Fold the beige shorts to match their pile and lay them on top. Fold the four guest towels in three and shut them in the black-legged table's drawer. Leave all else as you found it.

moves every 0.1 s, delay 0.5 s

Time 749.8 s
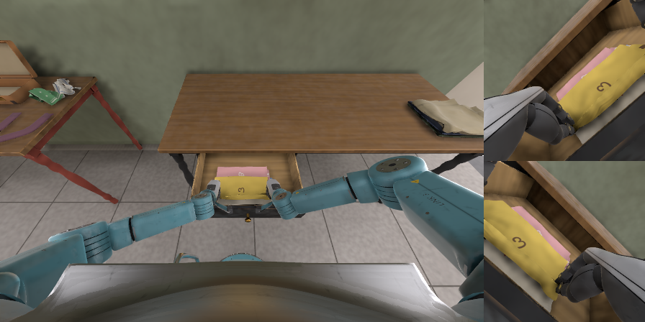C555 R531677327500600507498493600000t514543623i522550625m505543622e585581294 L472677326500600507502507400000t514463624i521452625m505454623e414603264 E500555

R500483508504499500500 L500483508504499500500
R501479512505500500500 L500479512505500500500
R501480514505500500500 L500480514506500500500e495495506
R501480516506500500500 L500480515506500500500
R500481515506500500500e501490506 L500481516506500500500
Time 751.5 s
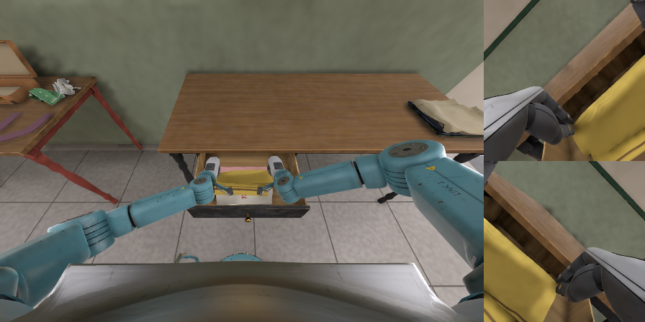C555 R532655351499593537498463593000t514542623i522549625m505542622e588572298 L473655350500593537503537407000t514463624i521453625m505454623e414600271 E500555

R500506511504500500500 L500507511504500500500
R500511506 L500512506
R500509495498500500500e497501500 L500509495498500500500
R500503486494500500500 L500503485494500500500
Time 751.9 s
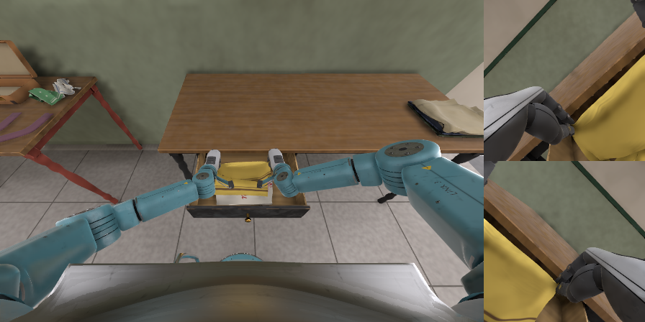C555 R532653360499589545498455589000t514542623i522549625m505542622e585574299 L473653359499589545502545411000t514463624i521453625m505454623e417600273 E500555

R500500483492500500500 L499501483492500500500
R500501485492500500500 L500501485492500500500
R500502487492500500500 L500502487492500500500
R499502487493500500500 L499502487493500500500e493497501
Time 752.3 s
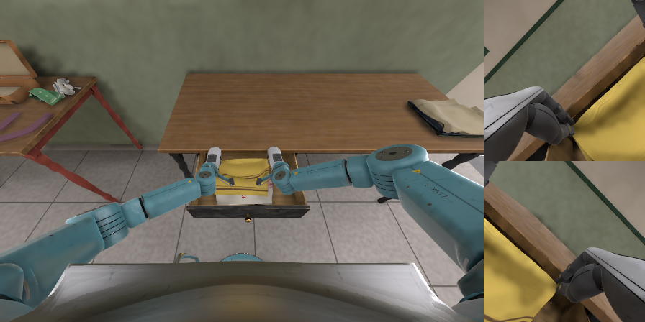C555 R532656364499587549498451587000t514542623i522549625m505542622e583576298 L473656362499587549502549413000t514463624i521453625m505454623e420600274 E500555

R499504487493500500500 L499504486493500500500
R499507486493500500500 L499507486493500500500
R499509486492500500500e500498501 L499509486492500500500
R499510485492500500500e499498501 L499509486492500500500
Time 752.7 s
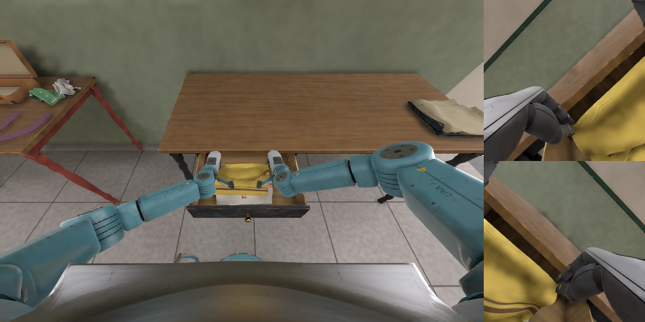C555 R532656357499592539498461592000t514542623i522549625m505542622e586574299 L473656356500592539502539408000t514463624i521453625m505454623e417600272 E500555

R499510487493500500500e499500500 L500510487493500500500
R500513487494500500500e499503499 L500512487494500500500
R500514488494500500500 L500514487494500500500
R500514488494500500500 L500514488494500500500
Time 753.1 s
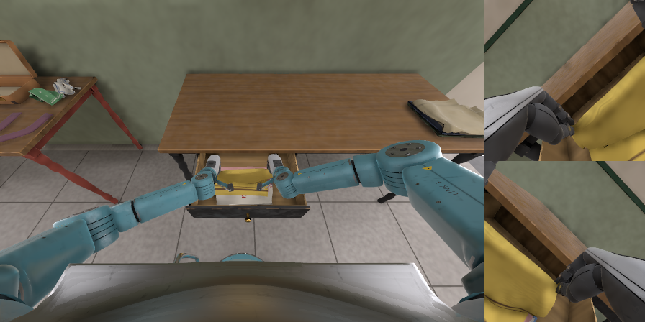C555 R532659351499596529498471596000t514542623i522549625m505542622e587573299 L473659349500595530502530405000t514463624i521453625m505454623e414600272 E500555

R500513490495500500500 L500514490495500500500
R500513491496500500500 L500514492496500500500
R500514492496500500500 L500514492496500500500
R500514493496500500500 L500513492496500500500
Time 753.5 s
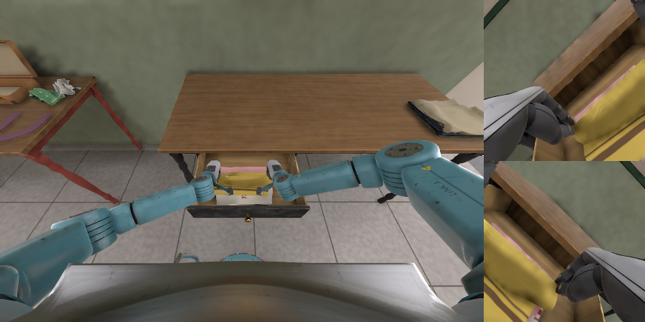C555 R532664345499598520497480598000t514542623i522550625m505542622e586574298 L472663343500598520503520402000t514463624i521453625m505454623e414600271 E500555

R500513494497500500500 L499513494497500500500
R500511495 L499512495
R500510496499500500500e494504500 L500511496499500500500
R499510496 L500509497499500500500
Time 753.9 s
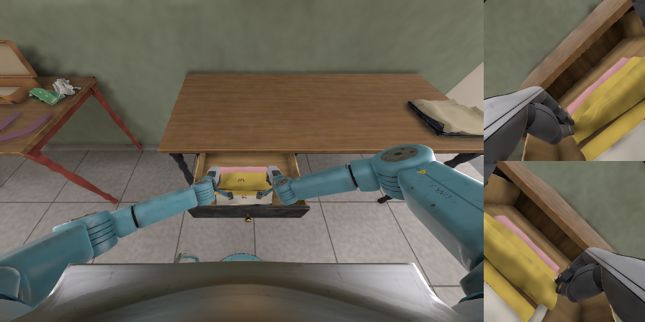C555 R532669340499599513497487599000t514543623i522550625m505543622e585576297 L472670339500599513503513401000t514463624i521453625m505454623e415601269 E500555

R500506498 L500506498
hold
hold
hold
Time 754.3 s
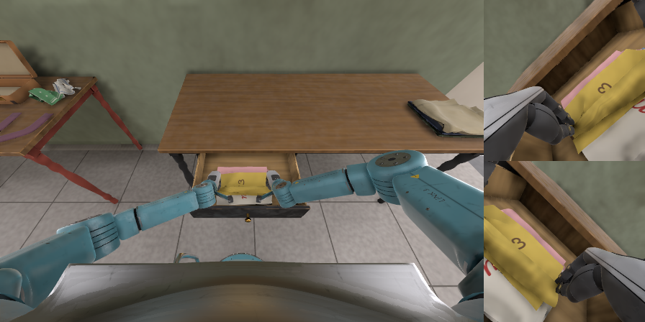C555 R532675338499600510498490599000t514543623i522550625m505543622e584579296 L472675336500600510503510401000t514463624i521453625m505454623e416602268 E500555

R500501500499500499500
R500502500 L500501500499500500500
R500503500499500500500 L500503499
R500504499 L501503499499501500500
